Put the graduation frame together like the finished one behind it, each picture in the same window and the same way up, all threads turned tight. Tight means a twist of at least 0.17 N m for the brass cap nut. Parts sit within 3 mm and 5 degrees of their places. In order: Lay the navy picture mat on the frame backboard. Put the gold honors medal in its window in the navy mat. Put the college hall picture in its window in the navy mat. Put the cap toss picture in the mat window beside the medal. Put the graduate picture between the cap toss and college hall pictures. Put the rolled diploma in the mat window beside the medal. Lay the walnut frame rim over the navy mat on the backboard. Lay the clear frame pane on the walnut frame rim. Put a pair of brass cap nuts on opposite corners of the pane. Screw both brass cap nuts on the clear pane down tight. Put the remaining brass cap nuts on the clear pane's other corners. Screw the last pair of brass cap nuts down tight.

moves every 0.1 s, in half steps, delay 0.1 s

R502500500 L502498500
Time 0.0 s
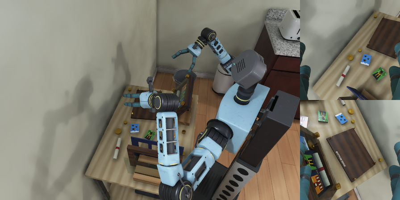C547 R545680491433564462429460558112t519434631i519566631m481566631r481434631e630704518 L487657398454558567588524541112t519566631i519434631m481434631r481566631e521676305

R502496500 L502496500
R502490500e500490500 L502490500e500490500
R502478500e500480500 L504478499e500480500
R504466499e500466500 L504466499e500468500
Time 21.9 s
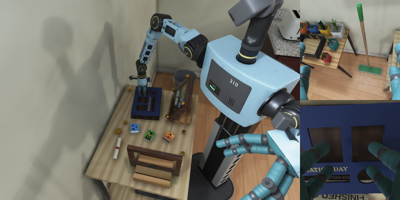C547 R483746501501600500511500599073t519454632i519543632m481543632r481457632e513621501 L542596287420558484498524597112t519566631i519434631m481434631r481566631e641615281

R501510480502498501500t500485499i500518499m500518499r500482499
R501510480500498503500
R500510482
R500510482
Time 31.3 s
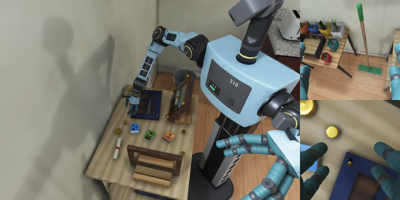C547 R458752457461591486471503596053t519466631i519536631m481535631r481465631e517646498 L542596287420558484498524597112t519566631i519434631m481434631r481566631e641615281

R417534375489482538500i500502500m500502500r500498500
R429536386490486534500r500499500
R443534400492490528500m500501500e526612423
R461526428496494520500e531590435
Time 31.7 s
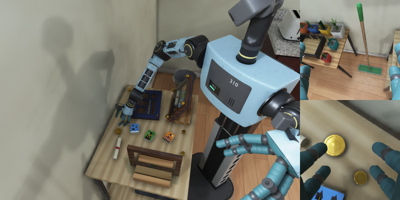C547 R446756440448582477462502592058t519463631i519537631m481536631r481463631e518660491 L542596287420558484498524597112t519566631i519434631m481434631r481566631e641615281

R476520454497496513500e530568449
R490512478
hold
hold
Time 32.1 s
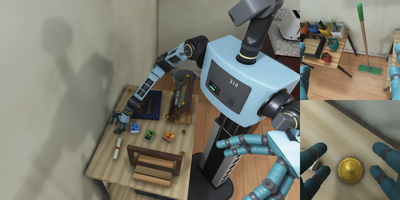C547 R440759430442577473459500591058t519463631i519537631m481537631r481463631e522672482 L542596287420558484498524597112t519566631i519434631m481434631r481566631e641615281

R502502501
hold
hold
R502510501i500499500m500499500r500501500
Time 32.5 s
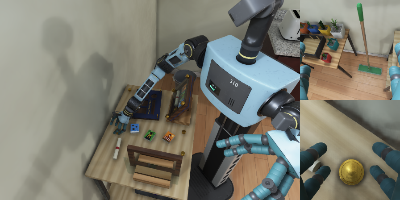C547 R440759430442577473459500591058t519463631i519537631m481537631r481463631e522673482 L542596287420558484498524597112t519566631i519434631m481434631r481566631e641615281

R503520503t500504500i500494500m500494500r500506500
R502528504500502500500t500503500i500498500m500498500r500502500
R502530504t500504500i500494500m500494500r500506500
R502526504t500501500i500501500m500501500r500499500e508520478
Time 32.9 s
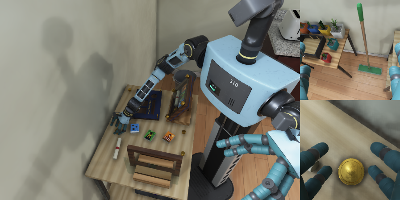C547 R440762430441577473459500591052t519465631i519534631m481534631r481466631e522674480 L542596287420558484498524597112t519566631i519434631m481434631r481566631e641615281

R503520503t500505500i500495500m500495500r500505500e511518481
R503514503t500505500i500495500m500495500r500505500
Rt500505500
R502504501t500501500m500498500
